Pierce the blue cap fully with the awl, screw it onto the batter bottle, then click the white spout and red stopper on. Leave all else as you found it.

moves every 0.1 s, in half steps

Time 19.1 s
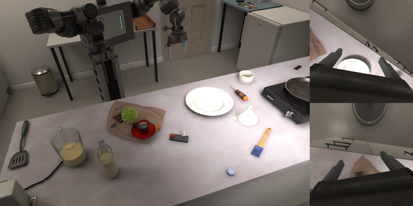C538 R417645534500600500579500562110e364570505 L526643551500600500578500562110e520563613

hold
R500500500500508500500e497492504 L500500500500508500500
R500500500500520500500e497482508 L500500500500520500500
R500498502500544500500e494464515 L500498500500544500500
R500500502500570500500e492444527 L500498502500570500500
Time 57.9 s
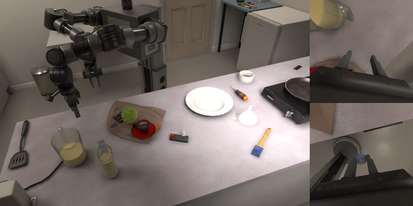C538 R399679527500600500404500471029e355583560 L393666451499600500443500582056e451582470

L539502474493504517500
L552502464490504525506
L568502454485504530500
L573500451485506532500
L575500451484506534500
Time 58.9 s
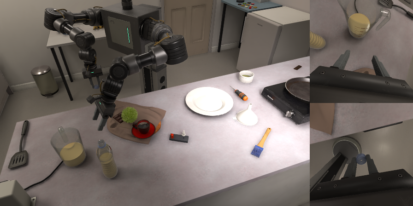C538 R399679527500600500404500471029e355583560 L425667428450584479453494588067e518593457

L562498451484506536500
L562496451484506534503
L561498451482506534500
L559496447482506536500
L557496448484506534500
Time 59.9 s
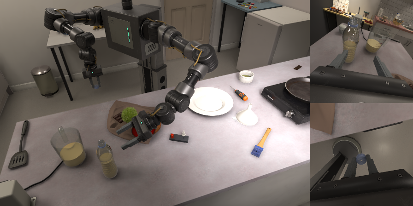C538 R399679527500600500404500471029e355583560 L453665403411535470466496594078e550611469

L509494443485506532500
L487494453485504528500
L474496472491502521500
L474496488494502513500
hold
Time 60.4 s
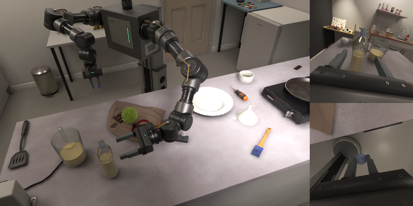C538 R399679527500600500404500471029e355583560 L453664391405510471471500596082e538623464

hold
L500498500
hold
L498500500
hold
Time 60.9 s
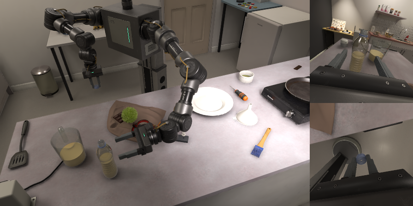C538 R399679527500600500404500471029e355583560 L452663391405509471471500596082e537624464

hold
hold
hold
L490500496500500500497
L479500491
L460500482500500500497
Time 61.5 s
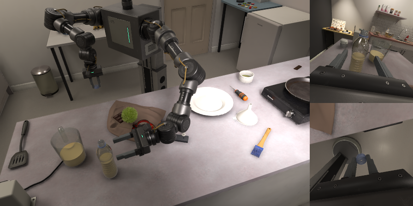C538 R399679527500600500404500471029e355583560 L450663390405509471471500596079e535624463

L447500477e448508482
L441500478502498500497
L444498481
L457498487500500500497
L471500491
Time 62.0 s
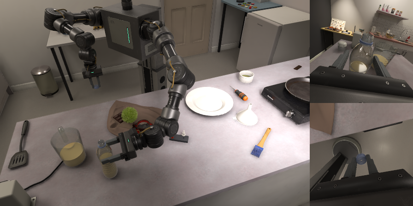C538 R399679527500600500404500471029e355583560 L436663385405509472471500596070e523627459

L486500496500500500497
hold
hold
L500500502500500500497
hold
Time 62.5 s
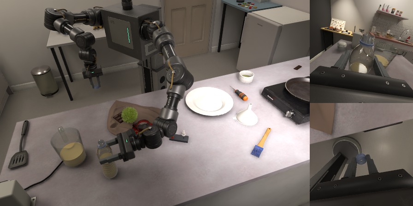C538 R399679527500600500404500471029e355583560 L436663384405509471471499596064e521628459

L500500502500500498497
hold
L500498500500500500497
hold
L500498500500500500497
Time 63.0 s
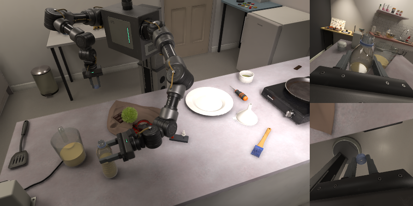C538 R399679527500600500404500471029e355583560 L435664384405509471471499596058e521627459

hold
L500500500498500500497
hold
L500500502500500500497
hold
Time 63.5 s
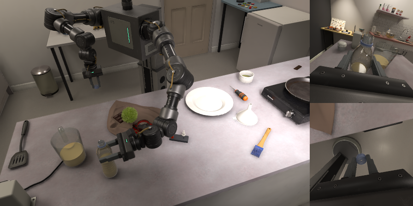C538 R399679527500600500404500471029e355583560 L435663384405509471471500596054e521627459

hold
R491494505 L500496500500500500497
R482488509 L500488500
R465476517 L500476500
R449464526 L500462502498498500500
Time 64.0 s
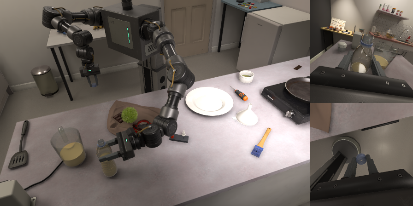C538 R394676529500600500404500471029e352581562 L436661384405509471471499596052e522625459

R430452535 L497452508498496500500
R420446542 L496444514500494500500
R416444543 L492442525500494502500
R416444541 L490444537500494502500
R419444540 L484450552500492500500
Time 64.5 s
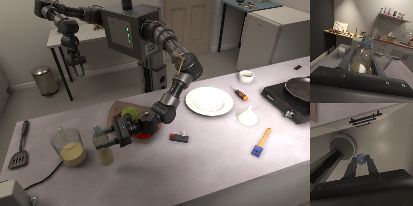C538 R376663538500600500404500471029e337572580 L434649388406509467466500594052e531615460

R418444542e461458581 L482454564500492500500
R418444542e472446585 L478460573500492500500
R416442543e482442584 L477466577500492500500
R416442541e485454583 L475472579500492500500
R414442541e483466580 L476476577500492500500
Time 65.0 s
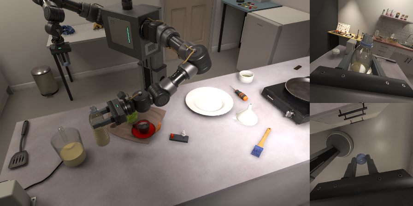C538 R354648549500600500404500471029e329559602 L429640406409509459459500591052e542609464

R417444539e488470575 L474476577500492500500
R416444541e503458571 L475478579500492500500
R416444541e508460564 L475476579500492502500
R418442542e507470558 L478476573500492502500
R419444540e504478549 L479476566500494502500
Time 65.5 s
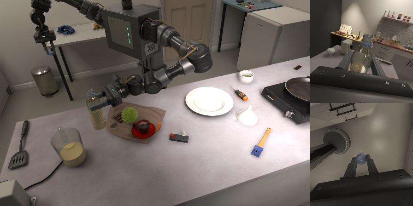C538 R333634559500600500404500471029e328551620 L422634426413509452451500587052e543608465

R419446540e514472541 L481478554500496500500
R426452535e522466530 L485480542500496500500
R439458529 L488484535500496500500
R456468521 L494488523
R471480514 L496492514
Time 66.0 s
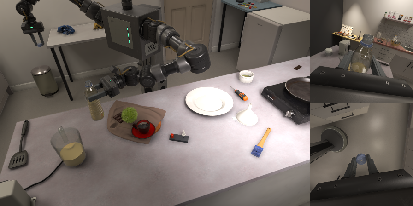C538 R315622567500600500404500471029e332545628 L419630437415509448448500585052e541607464

R487492506
hold
L500498502
hold
hold
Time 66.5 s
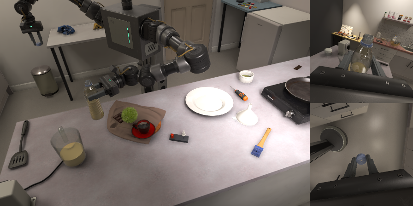C538 R314621568500600500404500471029e332545628 L419630437415509449448500586052e540607464

hold
L500498500500498500500
hold
hold
hold
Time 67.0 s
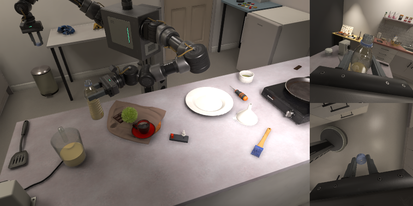C538 R314621568500600500404500471029e332545628 L419630437415509448448500585052e540607463

B500500503
B500500510
B500500522
L504500499 B500500534
R505498497 L506500499 B500500545
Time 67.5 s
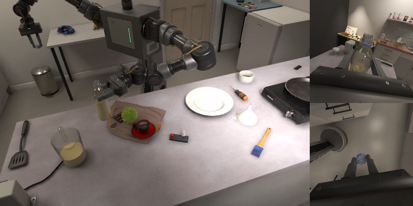C538 R317621557500600500407500464029e331545620 L431630434419509441441500581052e549607468

R505498497 L506500499 B500500554
L504498501 B500500563
B500500568
B500500573
R502498500 L502498502 B500500577
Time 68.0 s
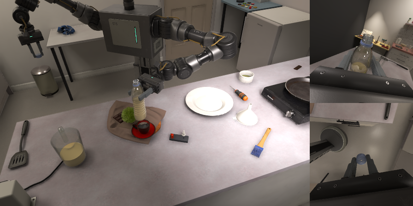C538 R332621525500600500417500444029e332545588 L471630431434509425425500566052e579607493

B500500579
B500500578
R500500502 B500500576
B500500571
B500500566
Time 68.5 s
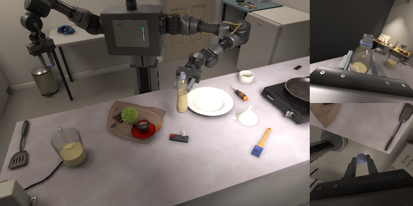C538 R364621489500600500438500421029e342545551 L525630442461509409408500540052e607607531

B500500559
B500500550
R498500502 L496498499 B500500541
B500500529
B500500518
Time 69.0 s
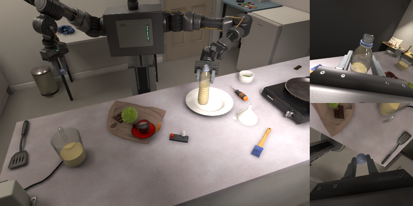C538 R383621474499600500451500413029e354545531 L549630454475509404403500525052e617607557

R493500503
L494496499
hold
hold
hold
